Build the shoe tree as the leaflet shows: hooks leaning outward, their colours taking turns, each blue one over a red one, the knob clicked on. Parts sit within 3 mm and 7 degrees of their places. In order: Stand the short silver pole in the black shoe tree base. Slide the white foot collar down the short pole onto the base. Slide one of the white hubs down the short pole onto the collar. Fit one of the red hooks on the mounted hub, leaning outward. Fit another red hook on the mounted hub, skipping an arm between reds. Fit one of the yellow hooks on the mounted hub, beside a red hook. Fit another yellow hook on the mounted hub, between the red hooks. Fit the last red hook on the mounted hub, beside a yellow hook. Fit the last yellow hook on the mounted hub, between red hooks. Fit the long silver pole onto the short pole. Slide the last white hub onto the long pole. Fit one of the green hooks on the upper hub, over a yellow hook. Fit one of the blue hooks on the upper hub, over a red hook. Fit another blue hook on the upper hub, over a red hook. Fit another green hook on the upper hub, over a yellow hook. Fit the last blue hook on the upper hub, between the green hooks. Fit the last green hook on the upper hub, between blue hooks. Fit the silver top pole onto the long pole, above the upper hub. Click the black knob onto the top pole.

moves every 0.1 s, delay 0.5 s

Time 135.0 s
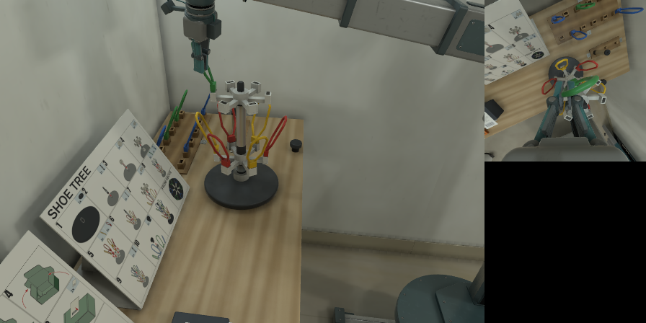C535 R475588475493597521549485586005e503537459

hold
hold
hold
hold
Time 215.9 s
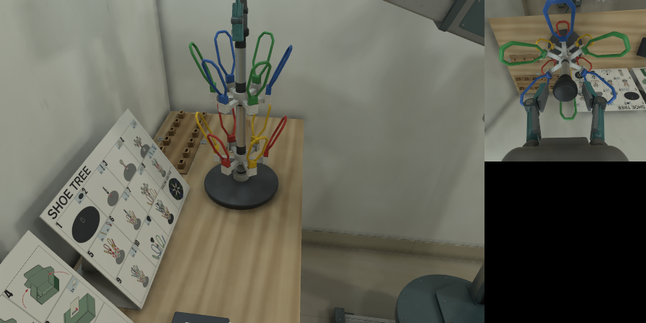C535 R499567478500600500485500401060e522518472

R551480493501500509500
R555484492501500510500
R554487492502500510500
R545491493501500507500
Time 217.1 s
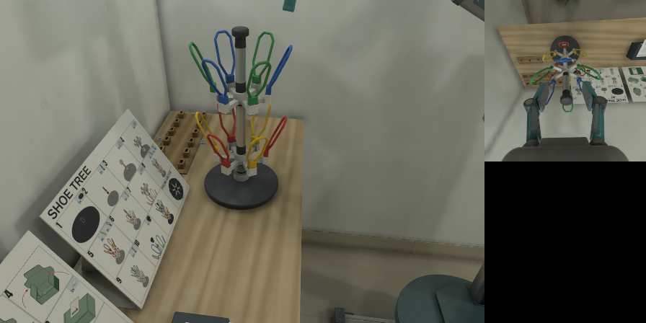C535 R528551474485599502485500401060e558506467

hold
hold
hold
hold
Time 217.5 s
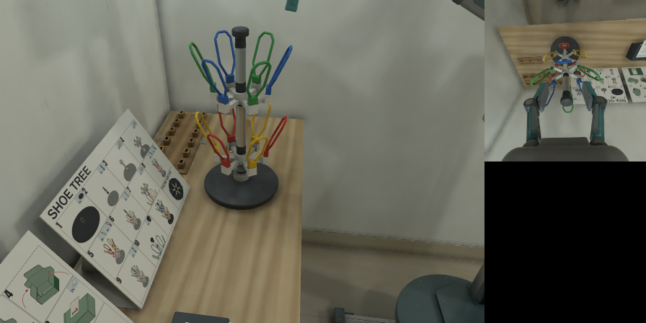C535 R528550474485599502485500401060e558506467

hold
hold
hold
hold
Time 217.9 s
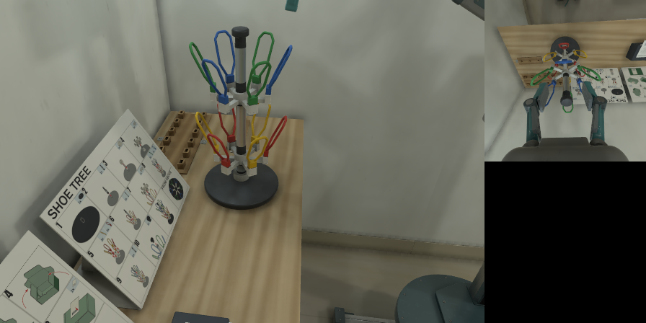C535 R528550474485599502485500401060e558506467

hold
hold
hold
hold
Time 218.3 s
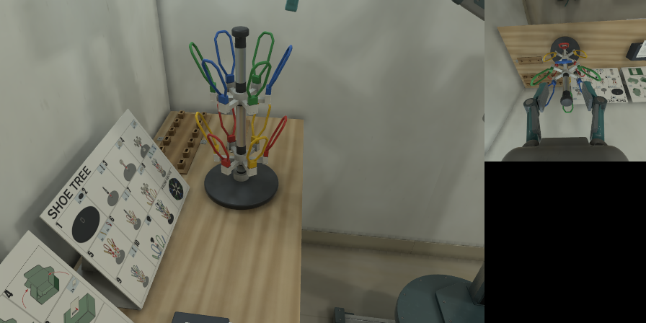C535 R528550474485599502485500401060e558506467

done
